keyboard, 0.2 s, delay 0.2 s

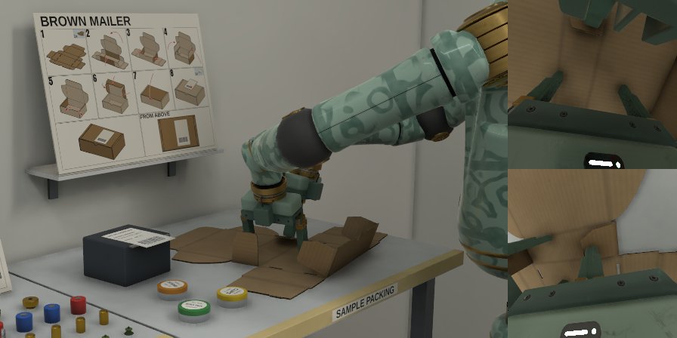R 78 449 1662, -21 97 -8, 46 17 87, 0. L 49 463 1570, 13 96 23, 87 0 -49, 103. Base. Camera 1280, 0 19 98, 100 -1 0

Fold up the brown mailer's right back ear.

R> r1 w2 l1 L> x1
